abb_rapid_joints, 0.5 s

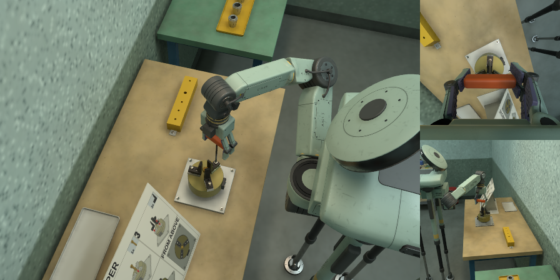R joints 85 112 -53 123 -50 106 165, 519 -75 214, -1 -1 -100, -91 41 0, 78. Torso joints 619. Base. Camera 349 616 1351, 14 -52 -84, -96 -29 1
MoveAbsJ [84.5,112.3,-53.2,122.6,-50.3,106.0,165.3], vmax, fine, tool0;
g_MoveTo 77.9;
Set_torso [619.4];
Set_base [0.0,0.0,0.0];

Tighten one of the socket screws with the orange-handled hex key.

MoveAbsJ [83.2,111.5,-51.7,122.0,-50.8,108.1,142.7], vmax, fine, tool0;
g_MoveTo 68.2;
Set_base [-0.1,-0.1,0.0];
